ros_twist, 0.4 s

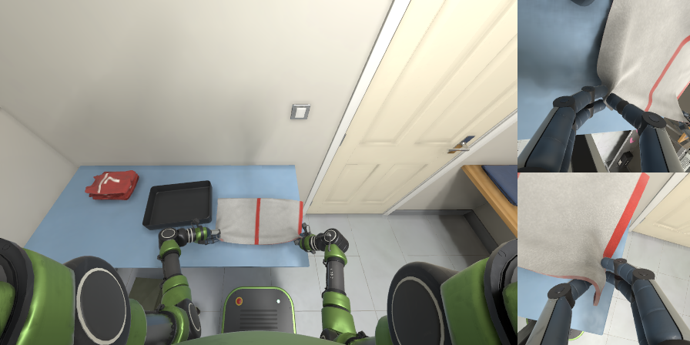R 392 -211 875, 45 6 -89, 34 -94 10, 0, tips 0 -8 146, 12 5 147, -12 5 148. L 393 210 874, 16 -44 -88, 34 -81 47, 0, tips 0 12 144, 12 -3 146, -12 -3 146. Base. Head 0 54. Camera 105 0 1820, 59 0 -81, 0 -100 0

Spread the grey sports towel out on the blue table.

right_twist: {linear: {x: -0.038, y: 0.000, z: -0.015}, angular: {x: -0.01, y: 0.00, z: 0.01}}
right_gripper: {position: 0.000}
right_thumb: {thumb_x: 0.000, thumb_y: 0.000, thumb_z: 0.000}
right_index: {index_x: 0.000, index_y: 0.000, index_z: 0.000}
right_middle: {middle_x: 0.000, middle_y: 0.000, middle_z: 0.000}
left_twist: {linear: {x: -0.038, y: 0.000, z: -0.014}, angular: {x: 0.00, y: 0.00, z: -0.03}}
left_gripper: {position: 0.000}
left_thumb: {thumb_x: 0.000, thumb_y: 0.000, thumb_z: 0.000}
left_index: {index_x: 0.000, index_y: 0.000, index_z: 0.000}
left_middle: {middle_x: 0.000, middle_y: 0.000, middle_z: 0.000}
cmd_vel: {linear: {x: 0.000, y: 0.000}, angular: {z: 0.000}}
head: {pan: 0.00, tilt: 0.00}
